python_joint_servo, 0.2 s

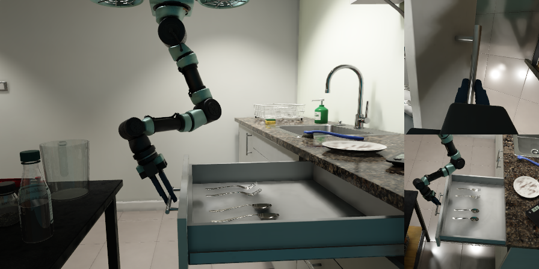R joints -83 27 136 109 -2 -110 -50, 274 -26 34, 2 43 -90, -6 -90 -43, 12. Torso joints 712. Camera 1090 -11 340, -99 10 -13, 11 99 -2
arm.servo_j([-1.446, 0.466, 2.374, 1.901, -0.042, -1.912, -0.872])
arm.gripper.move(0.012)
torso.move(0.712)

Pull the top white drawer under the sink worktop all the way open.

arm.gripper.move(0.025)
